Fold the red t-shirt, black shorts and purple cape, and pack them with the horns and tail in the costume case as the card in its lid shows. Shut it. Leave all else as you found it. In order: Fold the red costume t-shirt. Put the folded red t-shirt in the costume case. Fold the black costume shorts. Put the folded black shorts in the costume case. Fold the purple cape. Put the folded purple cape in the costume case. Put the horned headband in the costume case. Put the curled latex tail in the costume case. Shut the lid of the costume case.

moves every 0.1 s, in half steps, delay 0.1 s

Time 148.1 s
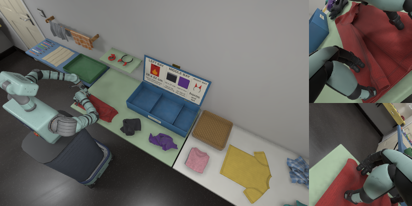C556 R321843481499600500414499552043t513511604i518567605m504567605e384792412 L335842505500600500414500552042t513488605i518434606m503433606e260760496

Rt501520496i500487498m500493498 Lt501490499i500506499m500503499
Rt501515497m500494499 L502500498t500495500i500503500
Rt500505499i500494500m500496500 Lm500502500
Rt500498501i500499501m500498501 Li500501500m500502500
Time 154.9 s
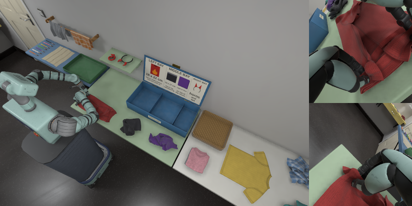C556 R321843480500600500414500552002t512533603i516548604m502549604e384792412 L336843505500600500414500552002t513466603i515452604m504451604e260761495

R508480497 L502480496
R510464495502500502500 L509464493502500502500i502519491m500509496
R515452491504500504500 L513450491
R517450487504500506500 L515448489502500502500
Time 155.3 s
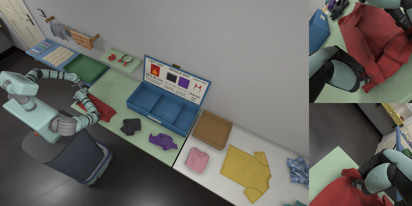C556 R323838480498600501414498552002t512533603i516548605m502549604e387791411 L337838504499600501414499552002t513466603i515452604m504452604e260758496

R517452485504500506500 L515450485502500502500
R519452483504498506500 L519452485502500502500
R523452484504500506500 L523452484502500504500e517464509
R525454482504500506500 L525454482e521464510
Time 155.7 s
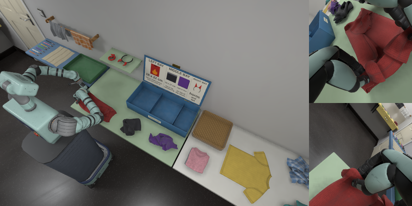C556 R327827477494600504414493551002t512534603i516548605m502549604e394790409 L341827502497600502414496552002t513466603i515452604m504452604e260751499

R528456480503500508500 L528456480502500502500
R530460476505500508500 L530458476502500502500
R532464476505500508500 L532460476502500504500
R534468476503500508500 L532468476
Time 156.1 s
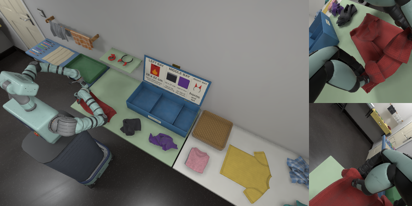C556 R333818473488599508415486551002t512534603i516549605m502549604e402790404 L347818498495600504415494551002t513466603i515452604m504452604e264743500

R536472477504500506500 L534472474502500502500
R536476475504498506500 L538474473502500502500
R538478473503498508500 L538476473502500504500
R542480471505500508500e530502454 L540480471
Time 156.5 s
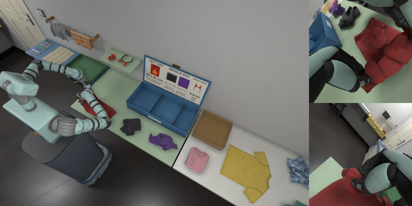C556 R341812468482598511416479550002t512534603i516549605m502549604e410789398 L355812492492600505415491551002t513466603i515452604m504452604e271739501

R544482469505500508500e528502452 L542482471502500502500
R542486469503500508500m501491496e528500452 L544482469502500502500
R542490469503500508500 L542488469502500502500
R542494471505500508500 L542492471504500502500
